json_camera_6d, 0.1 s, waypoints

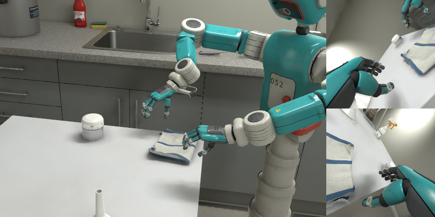R -20 22 1054, -22 94 25, -84 -5 -53, 55, tips 10 -2 82, 14 63 83, 3 64 83, -8 64 81, -18 64 70. L 74 95 858, -52 71 47, 82 57 5, 30, tips 10 -11 82, 14 -50 83, 3 -51 82, -8 -51 80, -18 -53 72. Camera 1452, 4 -90 -43
{"right": {"position": [-0.020, 0.022, 1.054], "rotation": [0.491, 0.325, -0.809, -0.844, -0.054, -0.534], "gripper": 0.055, "thumb": [0.010, -0.002, 0.082], "index": [0.014, 0.063, 0.083], "middle": [0.003, 0.064, 0.083], "ring": [-0.008, 0.064, 0.081], "little": [-0.018, 0.064, 0.070]}, "left": {"position": [0.074, 0.095, 0.858], "rotation": [0.234, -0.408, 0.882, 0.821, 0.570, 0.046], "gripper": 0.030, "thumb": [0.010, -0.011, 0.082], "index": [0.014, -0.050, 0.083], "middle": [0.003, -0.051, 0.082], "ring": [-0.008, -0.051, 0.080], "little": [-0.018, -0.053, 0.072]}}

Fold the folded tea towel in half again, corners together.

{"right": {"position": [-0.001, 0.036, 1.049], "rotation": [0.345, 0.363, -0.865, -0.934, 0.039, -0.356], "gripper": 0.055, "thumb": [0.010, -0.002, 0.082], "index": [0.014, 0.064, 0.083], "middle": [0.003, 0.064, 0.083], "ring": [-0.008, 0.064, 0.081], "little": [-0.018, 0.065, 0.070]}, "left": {"position": [0.074, 0.095, 0.857], "rotation": [0.238, -0.414, 0.878, 0.822, 0.567, 0.045], "gripper": 0.031, "thumb": [0.010, -0.011, 0.082], "index": [0.014, -0.050, 0.083], "middle": [0.003, -0.051, 0.082], "ring": [-0.008, -0.051, 0.080], "little": [-0.018, -0.053, 0.072]}}
